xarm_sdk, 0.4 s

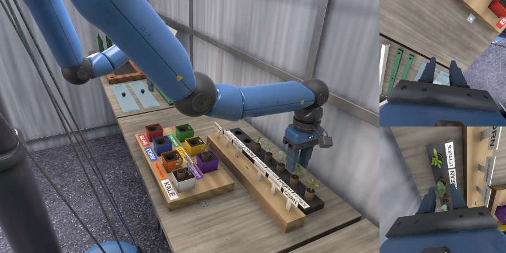R 587 -353 943, 0 -1 -100, -98 18 0, 37. L 453 282 1001, 0 0 -100, -98 -17 0, 35. Base. Camera -31 -737 1457, 47 73 -50, 84 -55 -1
right.set_servo_cartesian([587.0, -352.8, 942.7, 179.9, -0.4, -100.1])
right.set_gripper_position(331)
left.set_servo_cartesian([453.4, 282.0, 1001.3, 179.9, -0.1, -80.0])
left.set_gripper_position(320)
base.move(0.0, 0.0, 0.0)

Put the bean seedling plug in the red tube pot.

right.set_servo_cartesian([587.6, -352.9, 898.1, 180.0, -0.3, -99.9])
left.set_servo_cartesian([453.6, 281.7, 1001.3, 179.9, -0.1, -80.0])
base.move(0.1, -0.1, 0.0)
